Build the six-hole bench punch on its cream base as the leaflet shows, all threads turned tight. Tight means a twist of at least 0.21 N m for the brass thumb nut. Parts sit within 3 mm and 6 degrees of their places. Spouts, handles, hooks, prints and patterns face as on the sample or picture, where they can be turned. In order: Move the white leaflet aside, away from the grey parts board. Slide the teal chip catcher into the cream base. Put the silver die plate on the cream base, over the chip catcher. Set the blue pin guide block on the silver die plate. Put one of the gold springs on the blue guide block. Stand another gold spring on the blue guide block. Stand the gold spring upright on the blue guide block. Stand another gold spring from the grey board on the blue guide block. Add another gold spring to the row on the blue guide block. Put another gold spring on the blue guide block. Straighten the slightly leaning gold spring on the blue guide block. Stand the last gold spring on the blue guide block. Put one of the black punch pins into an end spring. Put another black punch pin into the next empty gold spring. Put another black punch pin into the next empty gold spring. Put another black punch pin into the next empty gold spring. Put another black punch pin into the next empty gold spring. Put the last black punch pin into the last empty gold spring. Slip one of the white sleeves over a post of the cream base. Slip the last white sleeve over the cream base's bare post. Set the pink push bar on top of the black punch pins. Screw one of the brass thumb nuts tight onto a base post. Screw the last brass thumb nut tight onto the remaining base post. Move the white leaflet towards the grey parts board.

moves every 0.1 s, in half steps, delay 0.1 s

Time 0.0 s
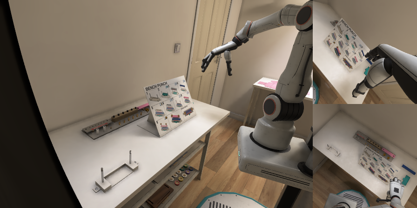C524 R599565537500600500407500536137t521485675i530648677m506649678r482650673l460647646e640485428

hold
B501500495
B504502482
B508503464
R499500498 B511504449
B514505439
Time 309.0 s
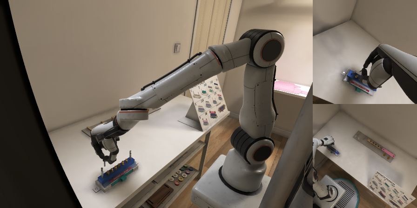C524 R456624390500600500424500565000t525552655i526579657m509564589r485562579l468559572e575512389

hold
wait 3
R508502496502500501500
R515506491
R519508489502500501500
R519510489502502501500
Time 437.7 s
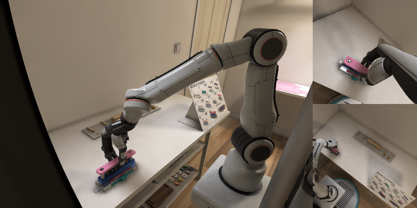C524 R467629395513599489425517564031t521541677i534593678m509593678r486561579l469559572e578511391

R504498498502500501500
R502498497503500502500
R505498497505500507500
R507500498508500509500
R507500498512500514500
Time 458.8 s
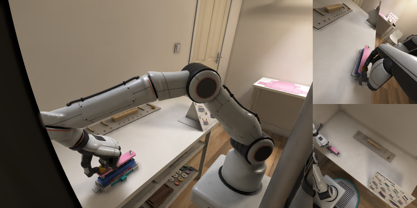C524 R456631381499600501579500561010t524545654i525587657m509564589r485561580l469560572e532537377

R500500500497572500500
R500500500497572500500
R500500500497572500500
R500500500499572502500
R500500500499570502500
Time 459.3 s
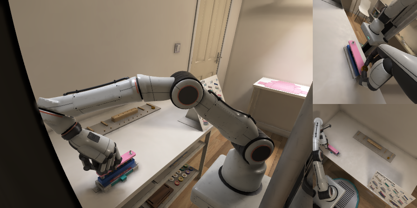C524 R456631381500600501600500504010t524545654i525587657m509564589r485561580l469560572e524546385

R500500500497566500500
R502500501497552500500
R502500501499538502500
R502500501498522503500
hold
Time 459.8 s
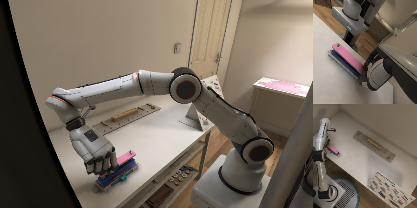C524 R455631381501600501588500452010t524545654i525587656m509564589r485561580l469560572e524545392

hold
Rt502508497i502491496
R503500500500498500500t501503499i501497499
Rt500499500i500501500
hold
Rt499498500i499502500
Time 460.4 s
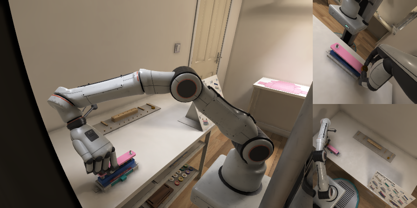C524 R455631380500600500586500449012t524543654i525588657m509564589r485561580l469560572e525544393

Ri499502500
R502498501t499495501i499506500m500499503r500499502l500499502
Rt500495500m500499508r501496505l500500504
Rt500497500m500497510r500497509l500498505
Rt501500500m500499510r500499506l501497508
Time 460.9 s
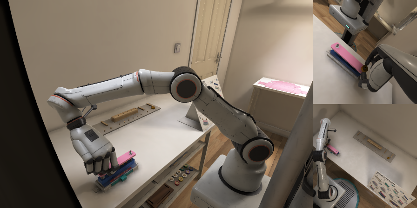C524 R455631381500600500586500449019t523538655i524594657m509562594r486558583l468559575e525544393

Rm500500508r500500504
R504494501r500500503l501500504
R504490501500498500500m500501503r500500503l501500502
R504492501500484500500m500500502r500500503l501500502
R503496500500468500500r500500503
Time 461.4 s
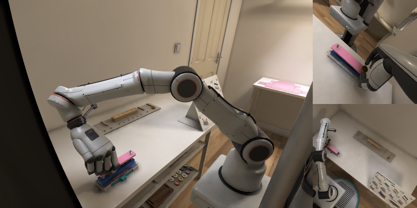C524 R456630381500600500587500451019t524538655i524595657m509562604r486557590l469556583e525544393

R503500500500448500500r500500503l500499501
R503500500502432501500l500499501
R504500498502416501500r500500501
R504498498503408500500
R506498499504402498500
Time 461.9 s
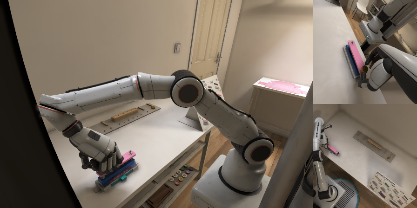C524 R456630381499600499600501509019t524538655i524595657m509561605r486557594l469555585e524545386

R504496501503402500500
R504496501503402500500
R504496501503402500500
R503498500503402500500
R502496501502404501500
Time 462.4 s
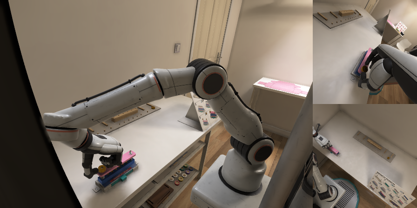C524 R456630381500600499553501585019t524538655i524595657m509561605r486557594l469555585e536534377

R504496501502404501500
R504496501502402501500
R503496500500402503500
R502496501500402503500
R502498501500404503500
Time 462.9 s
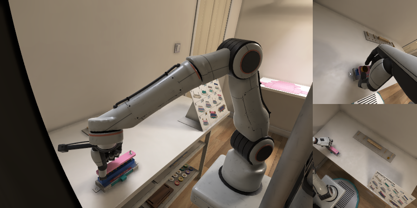C524 R456630382501600500473500596019t524538655i524595657m509561605r486557594l469555585e557519380

R502498501499404502500
R503498500498414503500
R503496500498424503500
R503496500498440503500
R500496503498458503500
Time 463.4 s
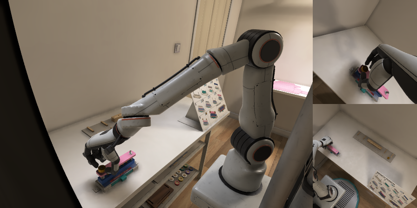C524 R456630382501600501410501544019t524538655i524595657m509562605r486557594l469555585e574512388

R500496503498478503500
hold
hold
hold
R502498501500500500500t500505500i501495500
hold
